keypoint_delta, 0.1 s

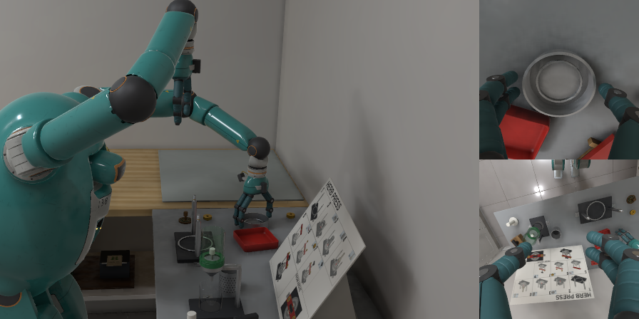R -125 394 1503, 0 100 0, 3 0 100, 71, tips 0 -45 146, 12 43 147, -12 43 147. L 85 828 1885, 0 100 1, 78 -1 62, 105, tips 0 61 146, 12 -60 147, -12 -60 147. Base. Camera 1655, 1 32 95, 100 -5 0

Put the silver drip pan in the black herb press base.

R500500500499499495500499504t500500500i500501500m500501500 L500502500504501504497501498t500501499i500499499m500499499
